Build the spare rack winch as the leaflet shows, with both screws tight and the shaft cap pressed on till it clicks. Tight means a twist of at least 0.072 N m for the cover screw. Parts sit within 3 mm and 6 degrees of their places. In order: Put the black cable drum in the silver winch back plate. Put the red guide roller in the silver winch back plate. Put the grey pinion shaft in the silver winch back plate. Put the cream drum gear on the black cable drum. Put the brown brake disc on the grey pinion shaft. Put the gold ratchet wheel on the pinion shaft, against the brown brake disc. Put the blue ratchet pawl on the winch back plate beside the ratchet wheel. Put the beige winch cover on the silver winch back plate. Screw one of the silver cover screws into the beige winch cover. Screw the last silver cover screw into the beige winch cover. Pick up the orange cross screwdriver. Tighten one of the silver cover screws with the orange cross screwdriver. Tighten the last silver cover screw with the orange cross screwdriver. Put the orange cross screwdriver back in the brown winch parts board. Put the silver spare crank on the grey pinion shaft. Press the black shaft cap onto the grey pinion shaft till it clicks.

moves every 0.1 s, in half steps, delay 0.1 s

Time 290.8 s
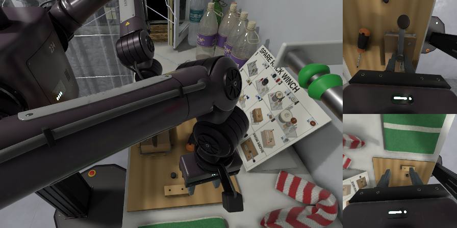C547 R519613296500600500403500474052e457528257 L485631359499600500400499491022e466530425

L500508502500502500500
L498508502498502500500
L498510502
L498510502
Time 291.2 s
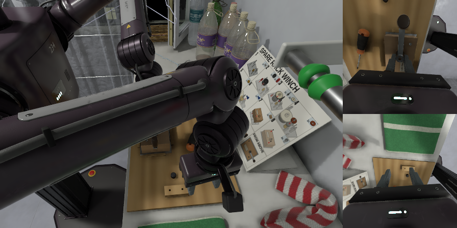C547 R519613296500600500403500474052e457528257 L485633359500600500400500493022e467531424

L498510502
L498510502
L498508502
L498508502
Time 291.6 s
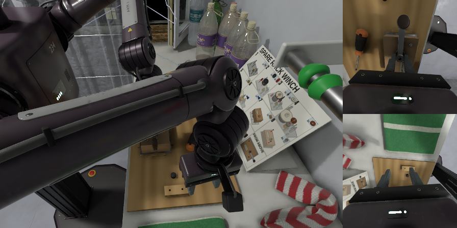C547 R519613296500600500403500474052e457528257 L485636359500600499400500493022e467532424

L498510502
L498508502
L498506502
hold
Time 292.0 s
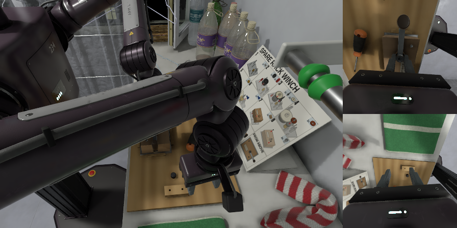C547 R519613296500600500403500474052e457528257 L485638359500600499400500493022e468534424

L498500502
hold
hold
L498498502500500500515
L498498502500500500506
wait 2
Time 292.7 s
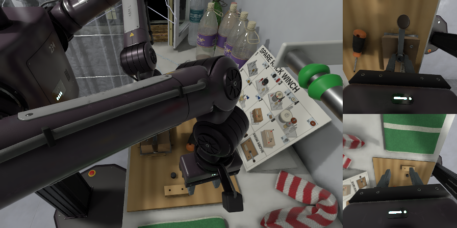C547 R519613296500600500403500474052e457528257 L485639359500600500400500493022e468534423

hold
hold
L497496503
L497488503
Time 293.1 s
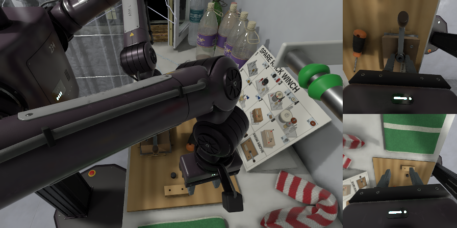C547 R519613296500600500403500474052e457528257 L485639359500600500400500493028e468534424

R495498505500500500477 L498472502e490480498
R492498510500502500500 L496452501e485470501
R483506523498506500500 L497440505502496500500
R469524548498510500500 L497442514500488500500
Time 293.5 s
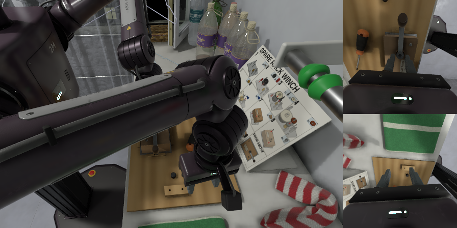C547 R519613297500600500403500475052e457527257 L485633359500600500400500493028e466530424

R458544571500512500500 L499458533500472500500
R449564585500516498500 L498478555500450500500
R446576587500516500500 L498492573500432500500
R453578576500514500500 L497498587500420500500
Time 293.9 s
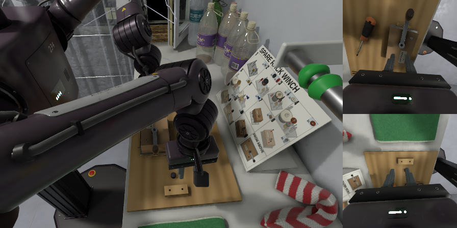C547 R510623311500600499401500485029e462531259 L485623366500600500405500470028e462527432

R465574556502512500500 L498498594500412500500
R479568532 L498498594500410500500e465518576
R489556514500502498500e520524519 L496500591500410500500e458512571
R495540503e515514514 L496498591500410500500e452500561
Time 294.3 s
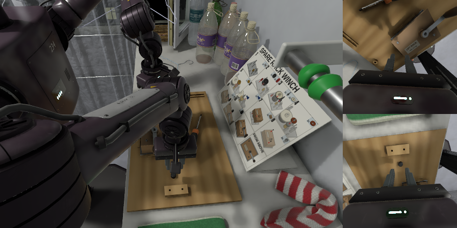C547 R503640323500600500400500493029e470538264 L485623386501600500443500418028e456531451

R498522500 L498498594502410500500e453504557
R498510500 L498500592502410500500e455518558
R498504500 L498500592500412500500e451526557
R498500500 L498498594500412500500e450528552
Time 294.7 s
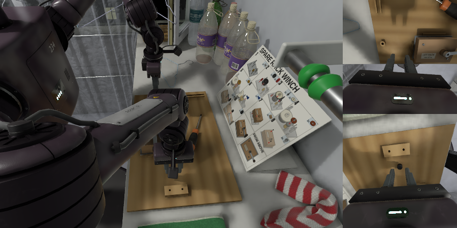C547 R502647324500600500400500493029e472541266 L485623406500600500509500400028e444533465

L497498587500416500500e454524541
L497498577502424500500e457508529
L499498561502438500500e468502517
L500498539500460500500e481506512
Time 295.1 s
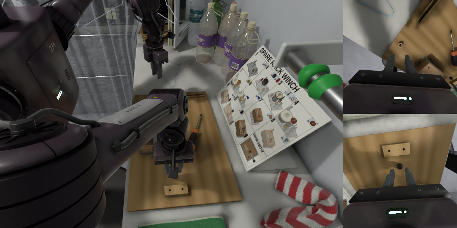C547 R502647324501600499400501493029e472541266 L485623426500600500567500426028e432538476

L499498522502478500500
L498500510502490500500
hold
hold
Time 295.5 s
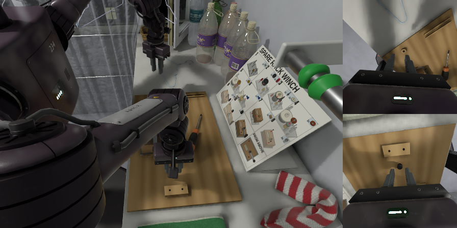C547 R502647324501600499400501493029e472541266 L485623432500600500581500442028e429539478

hold
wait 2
R499498496 L497498495
hold
hold
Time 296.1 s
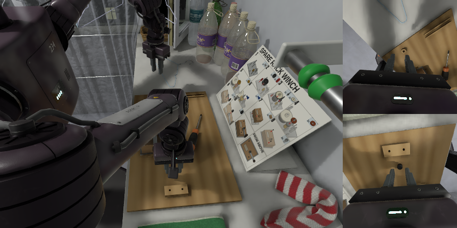C547 R502647324501600499400501493029e472541266 L485623432500600500581500442028e429539478

L498498498
hold
R498500500 L498498500
R498504498
R498508498
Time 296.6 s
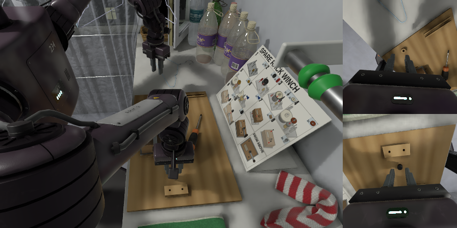C547 R502647323501600499400501493029e472541266 L485623432500600500581500442028e429539478

R498518498502500502500e508520502
R498528500e511532498
R498528498e509532496
R498522498
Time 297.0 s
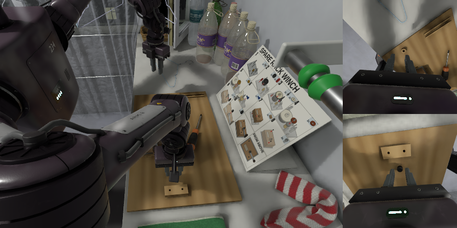C547 R502651323499600500400499493029e473545265 L485623432500600500581500442028e429539478

R496514499
R496506499500500500471
R498502500
hold
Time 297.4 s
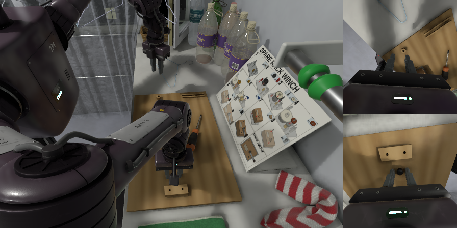C547 R502654323499600500400499493029e474548265 L485623432500600500581500442028e429539478

hold
hold
hold
hold
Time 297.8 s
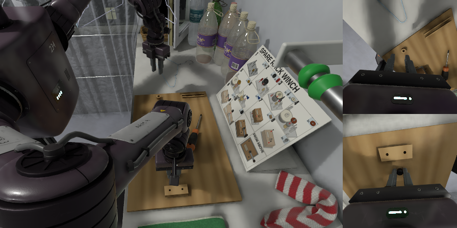C547 R502655323499600500400499493017e474548265 L485623432500600500581500442028e429539478

R498492500
R498482500
R498460498
R497438497
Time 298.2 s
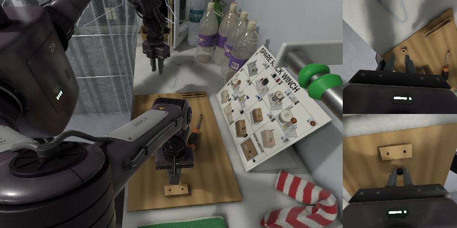C547 R502652323499600500400499493017e473547265 L485623432500600500581500442028e429539478

R496420499
R498414502e480458496
R494416509500502500500e483456504
R487424522500504500500
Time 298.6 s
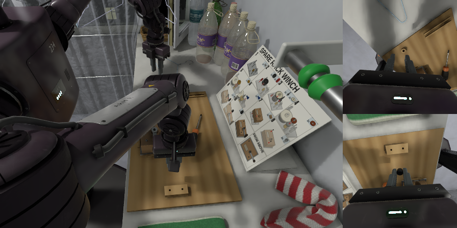C547 R502634324500600500400500493017e469539262 L485623432500600500581500442028e429539478

R478442546500506500500
R464462572500510500500
R455488593500512500500
R451508602500512502500e538498580
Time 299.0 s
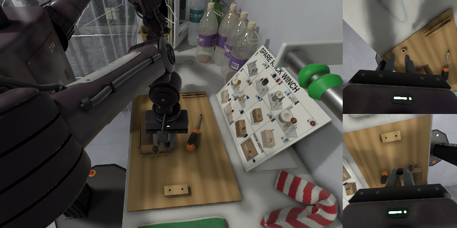C547 R496623336500600500400500500017e469533268 L485623432500600500581500442028e429539478

R452522596500512502500e535504581
R458530581502510500500e529514572
R469528557502508498500
R481520533
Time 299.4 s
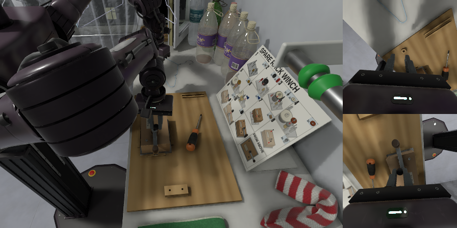C547 R487629356499600500400499508017e476534285 L485623432500600500581500442028e429539478

R491510514
hold
hold
hold
hold
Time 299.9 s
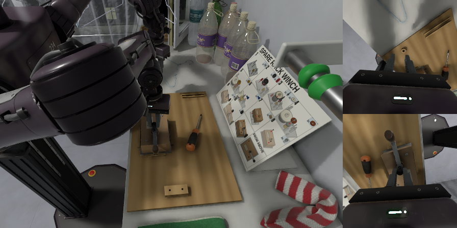C547 R485631359500600500400500509017e478536289 L485623432500600500581500442028e429539478

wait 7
R497500497
R497502497
R497506497
R497508495
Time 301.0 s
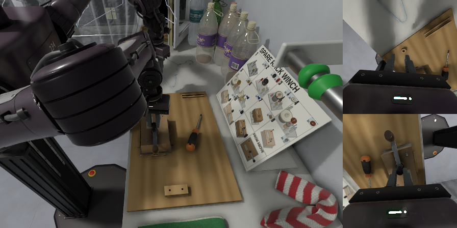C547 R485631359500600500400500509017e478536289 L485623432500600500581500442028e429539478

R497510495
R498510498
R498510498
R498510498
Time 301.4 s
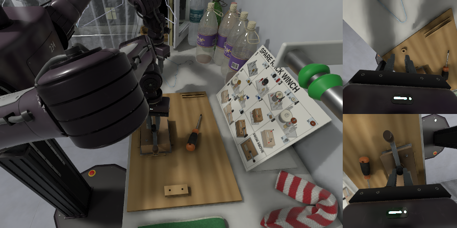C547 R485634359500600500400500509017e479537289 L485623432500600500581500442028e429539478

R498510498
R496508499
R497510497
R498510498
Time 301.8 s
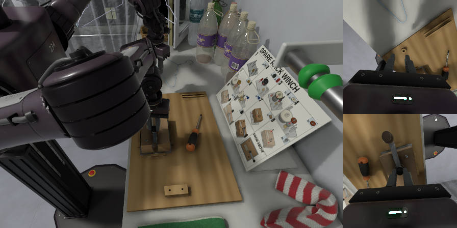C547 R485635359500600500400500509017e479538290 L485623432500600500581500442028e429539478

hold
R499510496
R499508496
R499506496
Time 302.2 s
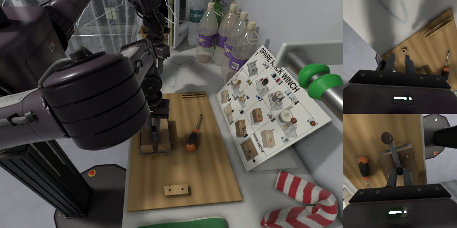C547 R485636359500600500400500509017e479539290 L485623432500600500581500442028e429539478

hold
R499504496
hold
hold
R498500498
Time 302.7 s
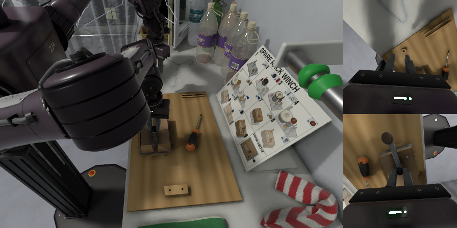C547 R485636359500600501400500509017e479539290 L485623432500600500581500442028e429539478

hold
hold
hold
hold
R498498498
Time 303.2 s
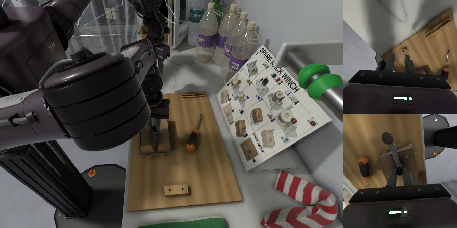C547 R485636359500600500400500509017e479539290 L485623432500600500581500442028e429539478

hold
hold
R498500498500500500514
R498500498500500500507
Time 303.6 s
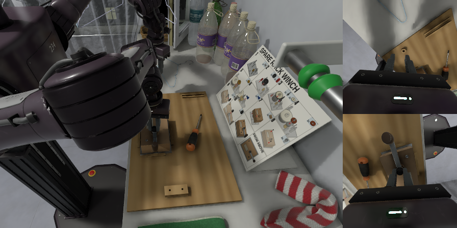C547 R485636359500600500400500509017e479539290 L485623432500600500581500442028e429539478

hold
hold
hold
hold
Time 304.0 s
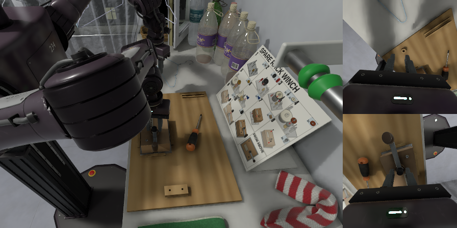C547 R485636359500600500400499509031e479539290 L485623432500600500581500442028e429539478

hold
hold
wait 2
R497496497
R497490497
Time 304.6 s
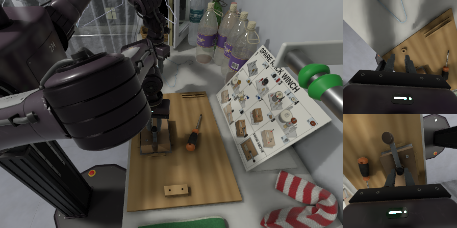C547 R485636359500600500400500509024e479539290 L485623432500600500581500442028e429539478

R498486498
R498484498
R498482498500502500476
R498486498
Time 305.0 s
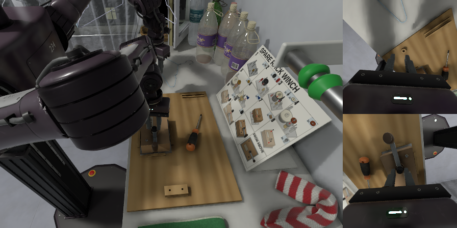C547 R485633359500600500400500509024e479537289 L485623432500600500581500442028e429539478

hold
hold
R497502497
R497506497
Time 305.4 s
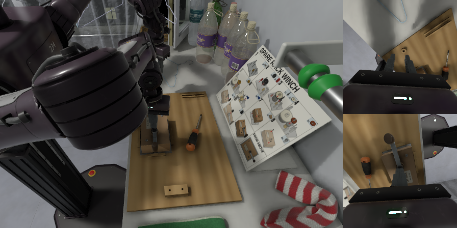C547 R485631359500600500400500510000e478537289 L485623432500600500581500442028e429539478

R498510498
R499508496
R499504496
hold
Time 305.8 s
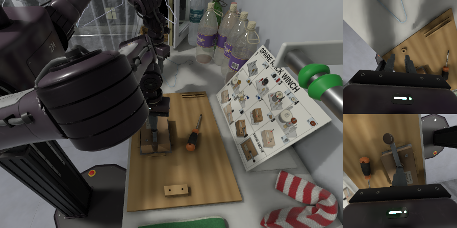C547 R485633359500600500400500510000e479538289 L485623432500600500581500442028e429539478

hold
R497502493
R497500493
R498498491
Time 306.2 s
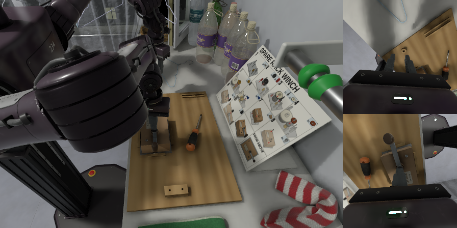C547 R485633358500600501400500510000e479538288 L485623432500600500581500442028e429539478

R498494491
R499488496
R498480500
R498458500e485470501
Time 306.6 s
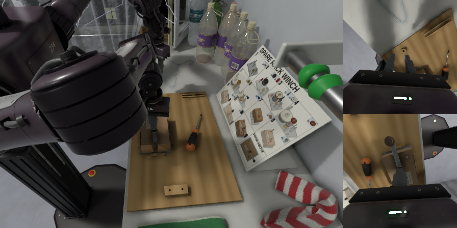C547 R485631357500600500400500510000e478537288 L485623432500600500581500442028e429539478

R499436496500498500540e472444498
R500420482500494500540e463442482
R501412466500488500540e454442467
R503416447500482500540e446444457
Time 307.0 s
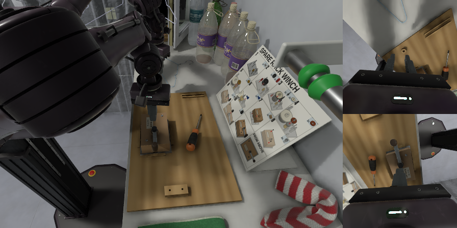C547 R485617355500600500400500506000e473527285 L485623432500600500581500442028e429539478

R507424440500480500540e447456454
R504446454500484500540e457466470
R502466474500490500540e467470491
R500482490498496500540e481482502
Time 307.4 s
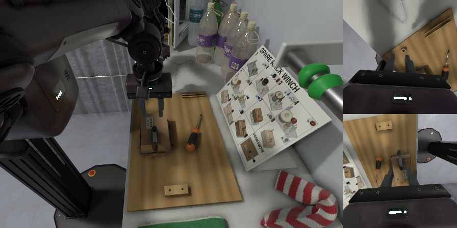C547 R487602345500600501400500494045e461517276 L485623432500600500581500442028e429539478

R498494498498498500538
R498500500500500500500
R498500498
hold
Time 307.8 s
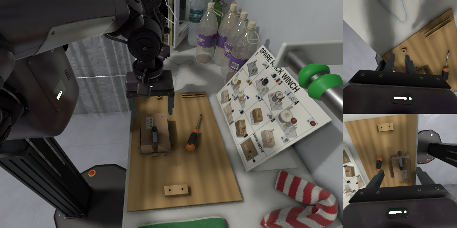C547 R487601344500600500400500492090e458514275 L485623432500600500581500442028e429539478

hold
hold
hold
hold
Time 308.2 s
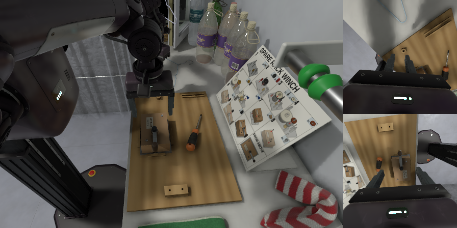C547 R487601344500600500400500492090e458514275 L485623432500600500581500442028e429539478

hold
hold
hold
hold
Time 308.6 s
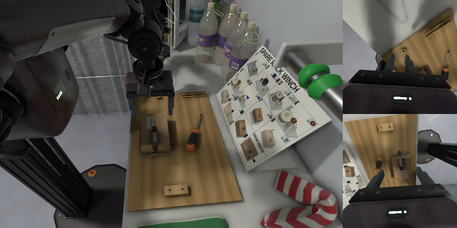C547 R487601344500600500400500492090e458514275 L485623432500600500581500442028e429539478

done
